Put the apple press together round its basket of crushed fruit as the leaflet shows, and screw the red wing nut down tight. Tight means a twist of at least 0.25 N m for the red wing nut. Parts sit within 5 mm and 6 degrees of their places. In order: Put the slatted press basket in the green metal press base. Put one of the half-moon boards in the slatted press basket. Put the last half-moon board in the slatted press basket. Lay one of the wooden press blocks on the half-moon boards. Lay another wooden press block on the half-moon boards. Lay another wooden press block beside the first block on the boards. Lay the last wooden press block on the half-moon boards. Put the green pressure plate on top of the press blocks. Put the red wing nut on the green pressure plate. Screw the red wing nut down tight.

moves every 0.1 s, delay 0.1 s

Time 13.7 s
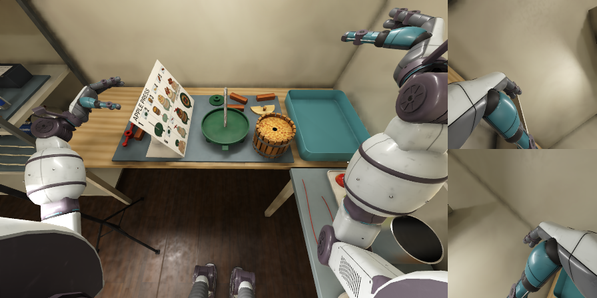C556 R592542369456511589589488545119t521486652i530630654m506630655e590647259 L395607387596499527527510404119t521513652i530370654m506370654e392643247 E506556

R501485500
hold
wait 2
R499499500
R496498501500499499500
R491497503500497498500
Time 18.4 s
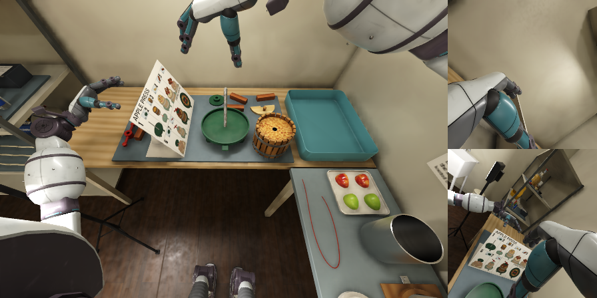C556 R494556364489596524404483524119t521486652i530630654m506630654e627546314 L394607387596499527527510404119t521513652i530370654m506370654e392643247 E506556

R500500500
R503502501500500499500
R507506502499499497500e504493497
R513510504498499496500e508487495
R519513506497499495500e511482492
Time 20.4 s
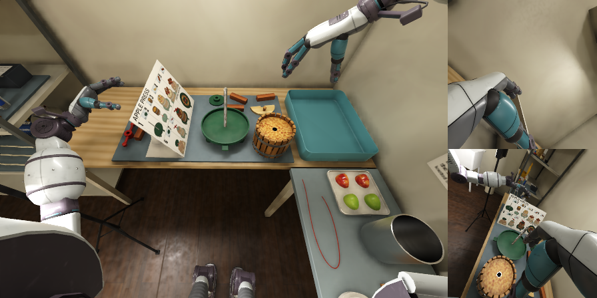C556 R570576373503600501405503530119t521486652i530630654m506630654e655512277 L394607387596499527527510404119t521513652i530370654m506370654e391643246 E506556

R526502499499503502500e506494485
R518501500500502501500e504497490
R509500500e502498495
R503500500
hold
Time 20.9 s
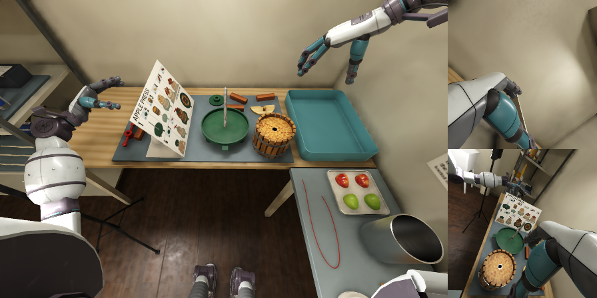C556 R581576373500600501406500534119t521486652i530630654m506630654e659510270 L394607387596499527527510404119t521513652i530370654m506370654e391643247 E506556

hold
hold
R500504499t500502501i500498501m500498500 L512497501499505504500t500498501i500502501m500502500
R500507499t500505501i500494501m500494500 L526493502498510508500t500495501i500506501m500506500
R500511500t500509501i500491501m500491500 L539488504498516512500t500491501i500509501m500509500
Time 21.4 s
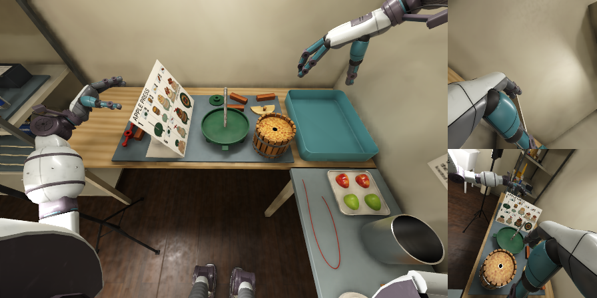C556 R581577373500600500406500534119t521488652i530628654m506629654e659510270 L398606387597502522522510403119t521512652i530372654m506371654e390642247 E506556

R500514501t500510501i500490500m500489500 L548487504497519515500t500490501i500510500m500511500
R500516501t500511500i500491500m500489500 L553486505498521517500t500489500i500509500m500511500
R500516500t500510500i500490500m500489500 L555487505500522517500t500490500i500510500m500511500
R500519499t500511500i500490500m500489500e500505502 L556489504501522517500t500489500i500510500m500511500
R501521499t500511500i500489500m500489500e500505502 L557489504503522517500t500489500i500511500m500511500
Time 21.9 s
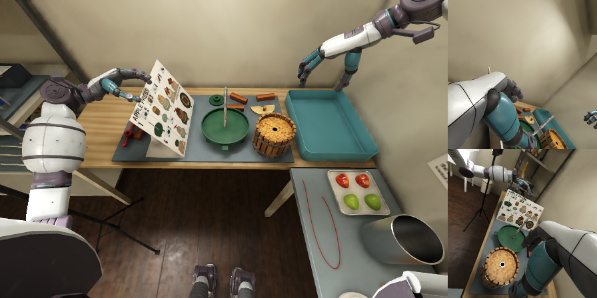C556 R581585373500600500406500534088t522503653i530612655m506613654e659513271 L424601388595529487484509402088t522497653i530388655m506388654e379631262 E506556

R501521500t500511500i500489500m500489500e500505502 L557490503505522517500t500489500i500511500m500511500
R500522500t500510500i500489500m500489500e501508502 L558493503505522516500t500490500i500511500m500511500
R500522500t500510500i500489500m500489500e500509504 L559494503507521516500t500490500i500511500m500511500
R500522500t500509500i500489500m500489500e500507503 L559495503508522515500t500491500i500511500m500511500
R501521500500500501500t500509500i500489500m500489500e500507503 L560495501510522514500t500491500i500511500m500511500
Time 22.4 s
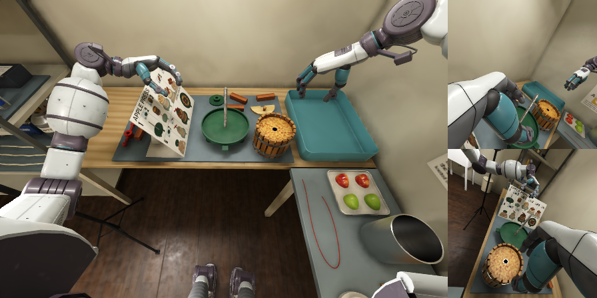C556 R581596373501600500406501534055t522519653i530595655m506595654e659516272 L453599389571556458446506416055t522481653i530405655m506405654e381620287 E506556

R500521500t500509500i500494500m500495500 L560496501511522513500t500491500i500506500m500505500
R500522499t500503500i500496500m500495500 L560497500512521512500t500497500i500501500m500501500
R500521499t500504499i500495499m500497499 L559496500512521511500t500495499i500506499m500503499
R500520499t499500500i500499500m500499500 L558499499513522510500t499500500i500502500m500502500
R500522499t500503500m500499500e499506504 L557502499514522509500t500497500m500502500
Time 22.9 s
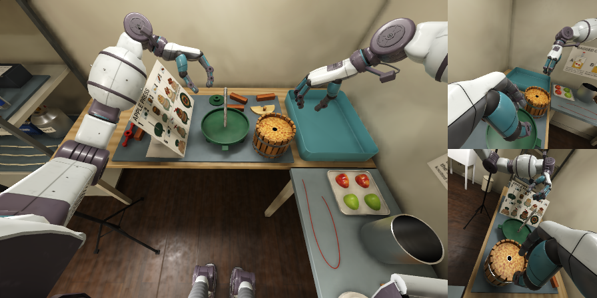C556 R581607373500600500406500534036t522528653i530584654m506585654e659521274 L482598389537578449416504445036t522471653i530415654m506413654e397610311 E506556

R500522500t500505499i500497499m500498500 L556506499515521508500t500494499i500503499m500501500
R500521500t500501500i500501500m500499500 L555510498516521507500t500499500i500499500
R500521499t500501500i500501500 L553515497516522505500t500500501
R500521499e501518502 L551519497516522503500t500502500
R500521500m500501500e501518501 L548523497516522502500
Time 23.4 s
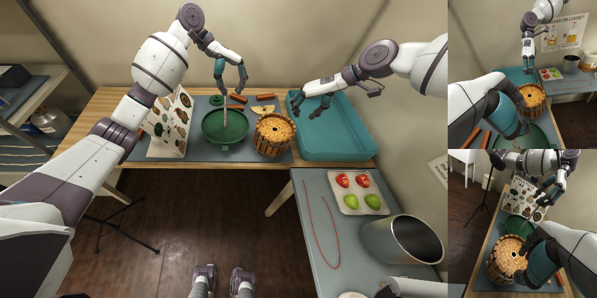C556 R581619373500600500406500534033t521531653i530585654m506584654e658525276 L510604389508593464401502483034t521469653i530415655m506415654e418603326 E506556

R500520500 L547527497517522501500
R500517500 L546530496517522500500
R500516499 L543533496516521499500
R500513500 L538535497514519497500
R499510500 L530536497511515497500
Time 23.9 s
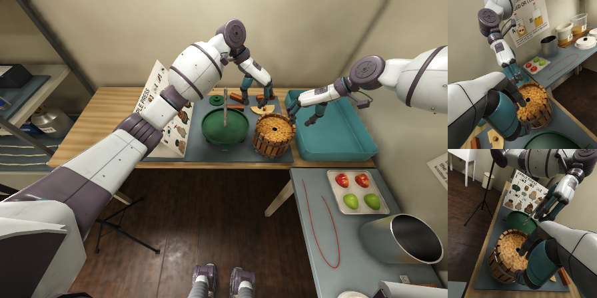C556 R581628373500600500406500534033t521531653i530585654m506585654e658532278 L533620389498600491403500523034t521469653i530415655m506415654e435603330 E506556

R499509499 L518534498507509498500
R500506500 L507526499
L501514500501501499500
hold
hold
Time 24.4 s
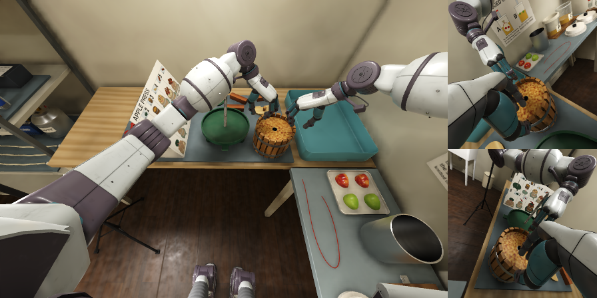C556 R581632373500600500406500534033t521531653i530585654m506585654e658534278 L540633389500600500406500534034t521469653i530415655m506415654e441607327 E506556

hold
hold
hold
Le494496504
Re499496502 Le486486509
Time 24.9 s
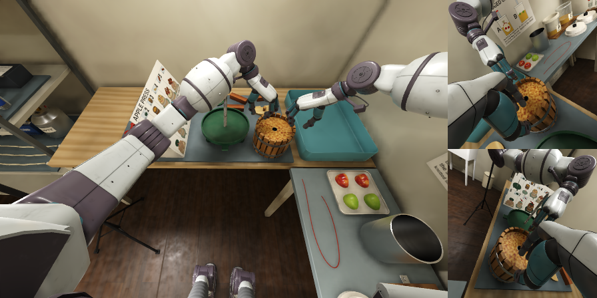C556 R581632373500600500406500534033t521531653i530585654m506585654e658534278 L540633389500600500406500534034t521469653i530415655m506415654e441608327 E506556

Le480478513
Le480474513
L499501499e481474513
Le483473512
Le484471512
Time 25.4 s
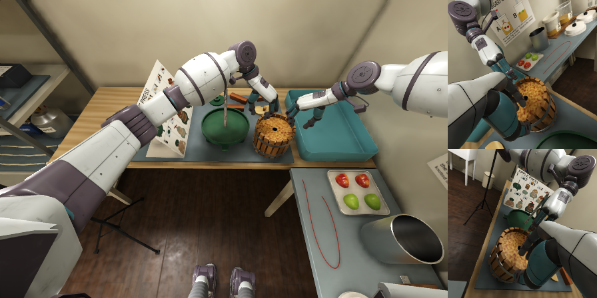C556 R581632373500600500406500534034t521531653i530585654m506585654e658533279 L540633389499600500406499534034t521470653i530415655m506415654e432597333 E506556

Lt500500501e487472511
L499501500
hold
hold
hold
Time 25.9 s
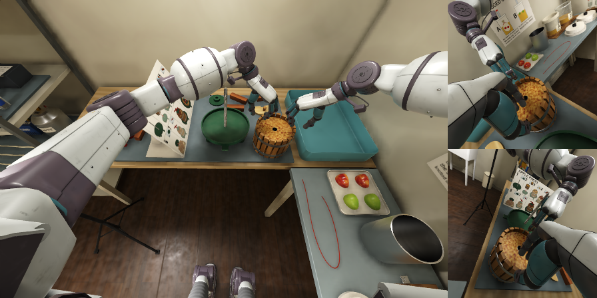C556 R581632373500600500406500534034t521531653i530585654m506585654e658533279 L540633389500600500406500534034t521470654i530415655m506415654e427587337 E506556

R498511500 L501509498
R497522501 L502520497
R497527501 L502526497e501509496
R499522502 L501521500
R499518500 L500517500
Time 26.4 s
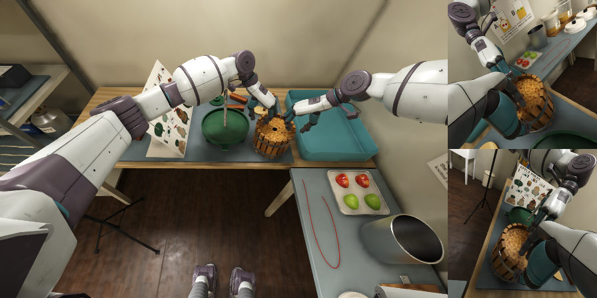C556 R580640373500600500406500534033t521531653i530585654m506585654e657536281 L541641388500600500406500534034t521470654i530415655m506415654e428590336 E506556

R500517498 L499517498
R500509499 L500509499
hold
R500500501
hold
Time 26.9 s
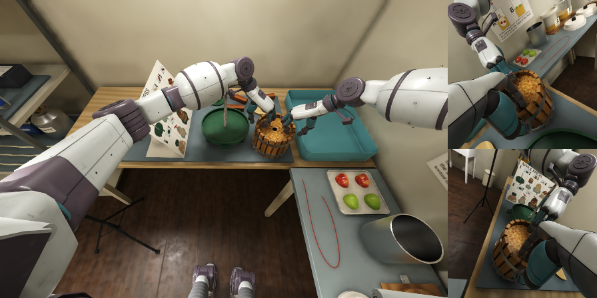C556 R580645373500600500406500534033t521531653i530585654m506585654e656540282 L541646388500600500406500534034t521470654i530415655m506415654e428592335 E506556

hold
hold
Rt500503500i500497500m500497500 Lt500495499i500503500m500503500
Rt500504500i500496500m500496500 Lt500494499i500505500m500504500
Rt500504500i500495500m500496500 Lt500494500m500504500
Rt500504500i500495500m500496500 Li500505500m500504500
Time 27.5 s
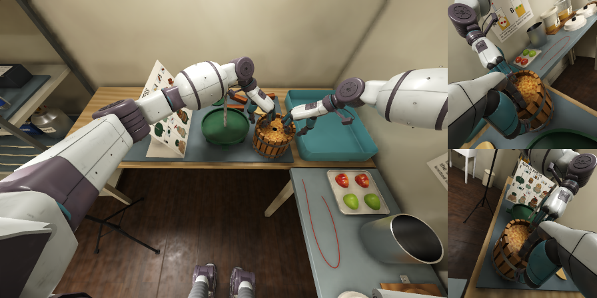C556 R580645373500600500406500534028t522534653i530582654m506582654e656540282 L541646388501600500406501534027t521465653i530417655m506418654e428592335 E506556

Rt500503500i500495500m500496500 Lt500497500i500505500m500504500
Rt500503500i500495500m500496500 L499502501t500496500i500506500m500504500
Rt500503500i500495500m500495500 Lt500495500i500506500m500504501
Rt500504500i500495500m500495500 Li500507499m500504500
Ri500495500m500495500 Lt500496500i500507499m500505500
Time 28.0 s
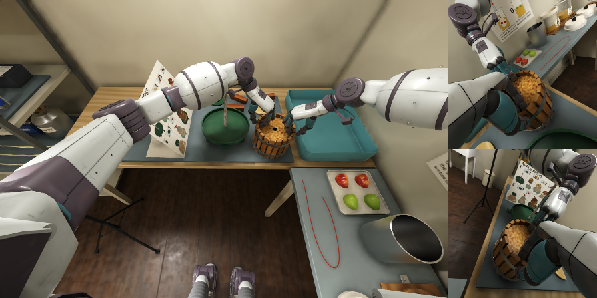C556 R580645373500600500406500534016t522539653i530575655m506576654e656540282 L541646388501600500406501534016t522460653i530423655m506424655e428592335 E506556

Rt499504500i500495500m500495500 Lt500501500i500507500m500506500
Rt499499500i500495500m500495500 Li500505500
Ri500500499m500498500 Li500506500m500502500
Rt501509497i500494497m500498498 Lt500497499i500503499
Rt502519494i500488495m500495497 Lt501488497i500508497m500504498
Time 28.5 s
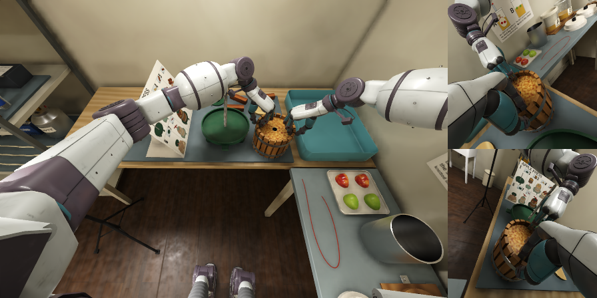C556 R579645373500600500406500534011t521539653i530571655m506571655e656540282 L541646388501600500406501534011t522461654i530430656m506429655e428592335 E506556

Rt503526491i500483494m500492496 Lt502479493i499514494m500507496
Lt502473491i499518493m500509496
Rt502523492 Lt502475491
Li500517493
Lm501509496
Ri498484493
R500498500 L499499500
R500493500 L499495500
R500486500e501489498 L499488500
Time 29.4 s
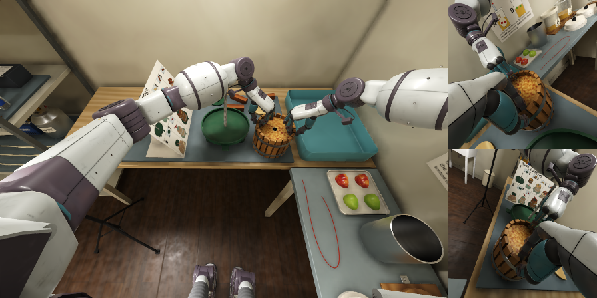C556 R579645373500600500406500534007t521543653i529569654m506571654e656540282 L541646388501600500406501534006t522457653i530431655m506430654e428592335 E506556

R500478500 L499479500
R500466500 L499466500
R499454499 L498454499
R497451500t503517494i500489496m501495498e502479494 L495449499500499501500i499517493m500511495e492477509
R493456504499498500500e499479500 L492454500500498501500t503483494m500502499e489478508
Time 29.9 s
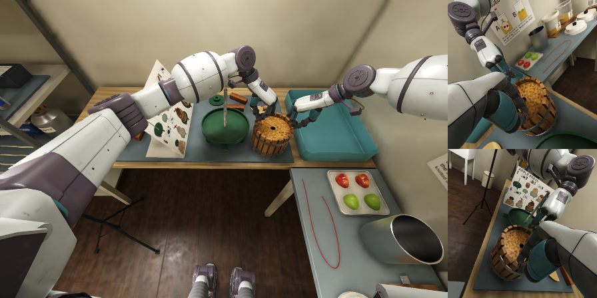C556 R580632374500600500406499534000t521551650i529564652m506564651e658534279 L541633388500600500406500534000t521449650i530437653m506437651e427588337 E506556

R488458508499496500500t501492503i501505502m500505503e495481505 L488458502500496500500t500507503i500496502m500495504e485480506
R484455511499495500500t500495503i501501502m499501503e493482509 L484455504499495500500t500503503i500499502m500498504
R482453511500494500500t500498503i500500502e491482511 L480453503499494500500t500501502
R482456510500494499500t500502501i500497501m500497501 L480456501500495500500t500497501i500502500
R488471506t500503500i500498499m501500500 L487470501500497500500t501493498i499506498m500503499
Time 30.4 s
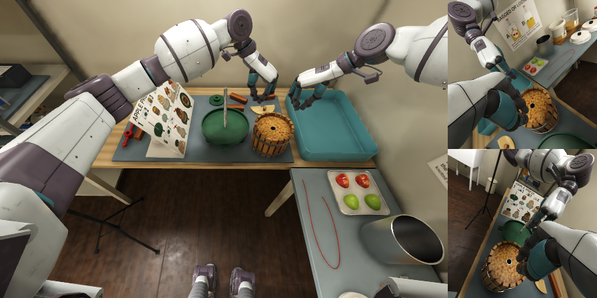C556 R573608377500600500404500528000t521547653i530567655m506566654e655523281 L534609388500600500404500527000t521452653i530434655m506435655e419576339 E506556

Rt501511496i500492496m500496498 Lt502484494i499511495m500505497
Rt502520492i499486494m500493497 Lt502488496i499509497m500503498
Rt503522491i499485494m500492497 Lt502490497i500508497
Rt502513496i499490497m500497499 Lt501498499i500502499m500499500
Rt501504498i500496498m500501500 Lt501500499
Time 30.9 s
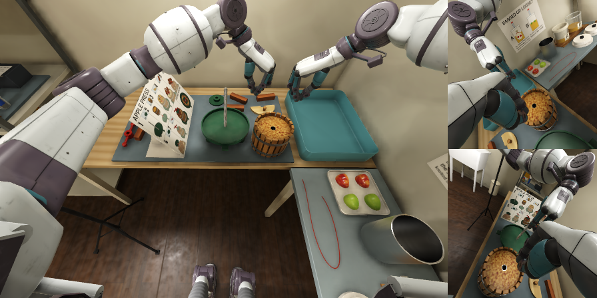C556 R570601378500600500403500525000t520552652i530564654m506561653e654521283 L531602388500600500403500525000t521448653i530436655m506438654e416573339 E506556

R499499499t501500500i500499500m500502501 Li500501499
R502505502500497500500t501498500i500502500m500504501 L502505497500497500500t500501500i501500500m500498501
R506516505500491500500t500490501i500510502m500508501 L506516492500491500500t500508501i501491501m500489501
R511531509500484500500t500482501i501518501m500512500 L511530486500484500500t500517501i500484501m500484501
R515540513500478500500t500481500i500519500m500517500e486525525 L514540481500478499500t500518500i500481500m500480500
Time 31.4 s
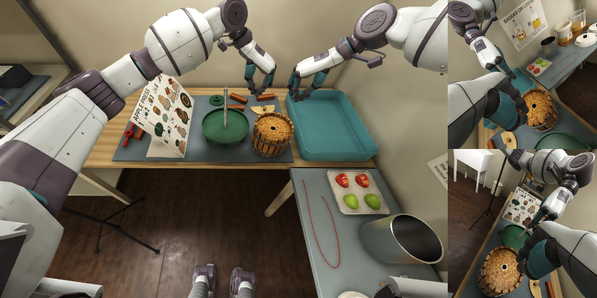C556 R572603379500600500402500519000t521548653i530567655m506566654e653523285 L532604388499600500402500519000t521452653i531434655m506434654e415575339 E506556

R515545513500477500500e483526528 L514545480501478499500m500487500
R512547511499480500500m500511501e482526526 L511547482501480499500i500493500
R509543507499486499500t501499500e485523520 L508543487501486499500t501502500i499498500
R505532504500493499500m500503500e490516512 L505533493501493499500
R502519501i500499500e495508505 L502520497
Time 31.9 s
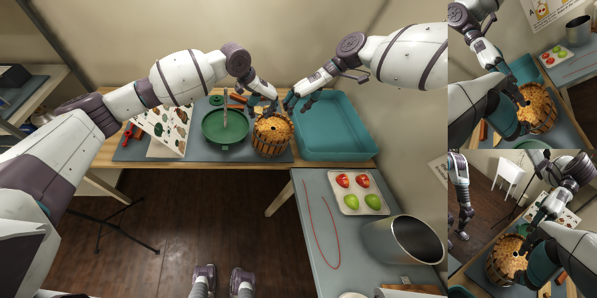C556 R578626384499600499401499485035t521530653i530586655m506585655e645537297 L538626378500600500401499485034t521469653i530415655m506415654e410587332 E506556

R500510499 L500510499
L500503500500500500500
hold
hold
hold
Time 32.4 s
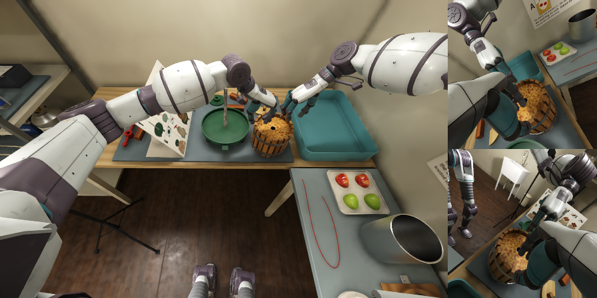C556 R578631385500600500401500483034t521530653i530585655m506585654e644539299 L539632378500600500401500483035t521470653i530415655m506415654e410589331 E506556

R501511500 L499511501
R502522500 L498522502
R502528500 L498528501
R501524501e497510504 L500523502
R500519501e497506504 L500518501
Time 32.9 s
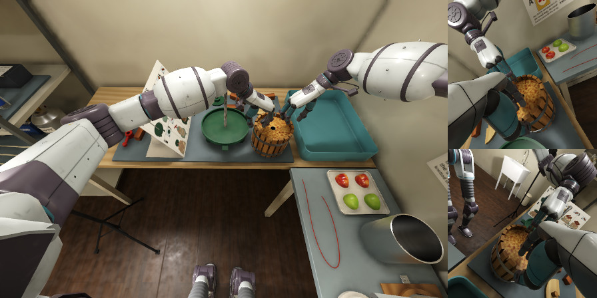C556 R579638385500600499401500483034t521530653i530585655m506586654e643544299 L538640379500600500401500483035t521470653i530415655m506415654e410593329 E506556

R500516499e497507503 L500516499
R500509499e499505501 L500509499
Re499501500
hold
hold
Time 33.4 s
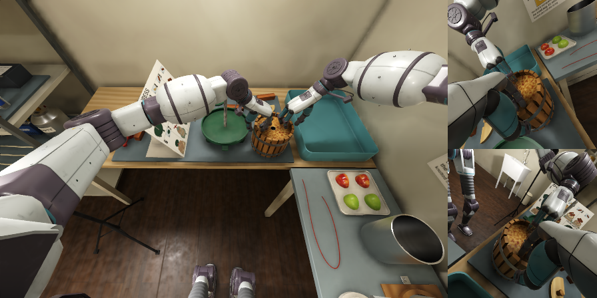C556 R579645385500600500401500483034t521530653i530585655m506586654e642546300 L538645379500600500401500483034t521470653i529415655m506415654e411595328 E506556

hold
hold
Rt500503500i500495499m500497500 Lt500497500i500504500m500503500
Rt500504500i500494499m500495500 Lt500495500i500505500m500505500
Rt500504500i500494500 Li500506500m500505500
Rt500504500i500496500m500495500 Lt500496501i500506500m500505500
